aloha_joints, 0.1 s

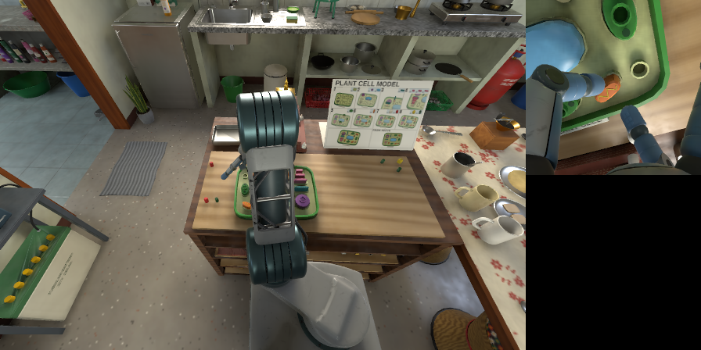R joints -56 49 25 108 -2 43 -16, 542 195 81, 6 3 -100, 91 41 6, 32, tips 0 -26 157, 124 0 139, 0 25 158, -124 0 138. Torso joints 538. Base. Camera 14 163 742, 60 0 -80, 0 -100 0
[-0.980, 0.852, 0.443, 1.882, -0.027, 0.756, -0.276, 0.20, 0.000, -0.026, 0.157, 0.124, 0.000, 0.139, 0.000, 0.025, 0.158, -0.124, 0.000, 0.138, 0.538, 0.000, 0.000, 0.000]

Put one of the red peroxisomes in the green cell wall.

[-0.984, 0.790, 0.492, 1.800, -0.017, 0.792, -0.217, 0.26, 0.000, -0.031, 0.157, 0.124, 0.000, 0.139, 0.000, 0.031, 0.157, -0.123, 0.000, 0.139, 0.538, 0.000, 0.000, 0.000]
